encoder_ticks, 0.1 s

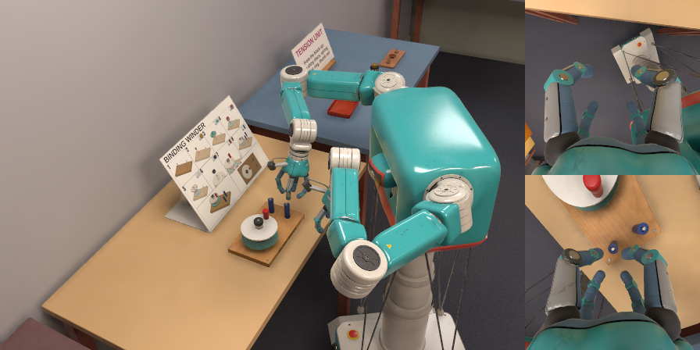R joints 79 46 -70 124 -105 83 28, 385 -91 112, 22 14 -97, -36 -91 -21, 39, tips 0 -26 123, 25 0 123, 0 26 124, -25 0 124. L joints 83 58 -51 139 -76 98 27, 292 170 209, 8 -3 -100, 30 -95 6, 69, tips 0 41 123, 41 0 123, 0 -41 123, -41 0 123. Torso joints 444. Base. Camera 481 1189 1216, -1 -78 -62, -100 7 -7
2952,2570,1254,3464,853,2997,2361,39,0,-26,123,25,0,123,0,26,124,-25,0,124,2995,2711,1464,3626,1186,3164,2353,69,0,41,123,41,0,123,0,-41,123,-41,0,123,444,0,0,2048

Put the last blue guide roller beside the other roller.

2979,2619,1300,3553,918,3030,2408,61,0,-37,123,36,0,123,0,37,123,-37,0,124,2995,2711,1464,3626,1186,3164,2353,70,0,42,123,41,0,123,0,-42,123,-41,0,123,444,0,0,2048
